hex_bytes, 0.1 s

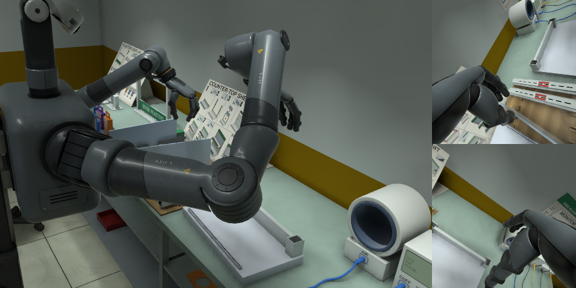R 152 378 976, 0 100 0, 87 0 50, 96, tips 17 -13 122, 29 106 123, 6 107 125, -18 107 121. L -87 511 1372, 0 100 1, -99 0 11, 29, tips 17 -22 124, 25 -67 125, 6 -68 125, -14 -68 121. Base. Camera 764, 2 41 91, 100 -5 0

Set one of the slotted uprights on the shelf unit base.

80080080080080080000080080080080080080080080080080080080080481E8308027FE8CCBBC8007EA7F47FA81E7F48008217FA7FE816801800800800
